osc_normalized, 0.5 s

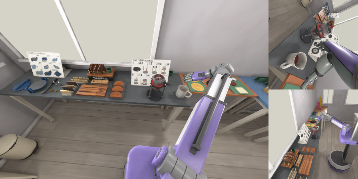R 645 -279 236, 39 -16 -91, 13 98 -12, 93, tips 15 -28 111, 21 121 107, 4 122 112, -13 122 108, -30 117 86. Base. Head 5 48. Camera 35 177 780, 67 6 -74, 9 -100 0

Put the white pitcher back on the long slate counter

done
